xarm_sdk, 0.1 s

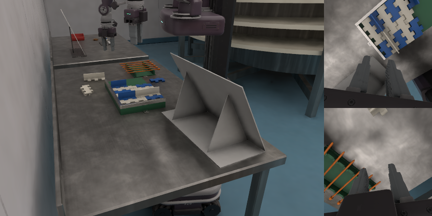R 446 -244 161, -1 0 -100, 96 -29 -1, 38. L 271 251 307, 1 -2 -100, -51 -86 1, 30. Base. Camera 253 1313 520, -7 -89 -44, -100 8 0
right.set_servo_cartesian([446.3, -244.5, 161.0, -179.4, 0.3, 73.4])
right.set_gripper_position(343)
left.set_servo_cartesian([271.0, 251.1, 306.6, 179.5, -0.9, -30.6])
left.set_gripper_position(269)
base.move(0.0, 0.0, 0.0)

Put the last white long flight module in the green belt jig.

right.set_servo_cartesian([488.6, -201.5, 127.1, -179.8, 0.0, 84.9])
right.set_gripper_position(316)
left.set_servo_cartesian([268.8, 257.9, 311.0, 179.3, -0.1, -29.6])
